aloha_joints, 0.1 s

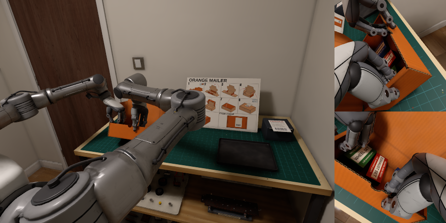R joints 87 37 -72 89 85 -82 68, 682 -26 973, -45 7 -89, 89 7 -45, 0, tips 17 41 134, 24 55 134, 7 55 134, -12 55 131. L joints 81 40 -62 66 113 -80 -43, 725 117 957, -16 8 -98, -6 99 9, 5, tips 17 -39 134, 24 -59 135, 6 -60 135, -11 -61 131. Torso joints 660. Base. Camera -43 -444 1419, 86 30 -41, 29 -95 -7
[1.415, 0.695, -1.088, 1.158, 1.968, -1.388, -0.743, 0.05, 0.017, -0.039, 0.134, 0.024, -0.059, 0.135, 0.006, -0.060, 0.135, -0.011, -0.061, 0.131, 1.518, 0.653, -1.254, 1.548, 1.489, -1.435, 1.184, 0.00, 0.017, 0.041, 0.134, 0.024, 0.055, 0.134, 0.007, 0.055, 0.134, -0.012, 0.055, 0.131, 0.660, 0.000, 0.000, 0.000]

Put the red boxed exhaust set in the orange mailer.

[1.370, 0.771, -1.092, 1.334, 1.912, -1.271, -0.693, 0.00, 0.017, -0.058, 0.127, 0.023, -0.049, 0.131, 0.006, -0.056, 0.134, -0.011, -0.057, 0.129, 1.497, 0.687, -1.282, 1.676, 1.381, -1.398, 1.280, 0.00, 0.016, 0.058, 0.127, 0.023, 0.049, 0.132, 0.006, 0.049, 0.131, -0.011, 0.052, 0.130, 0.660, 0.000, 0.000, 0.000]
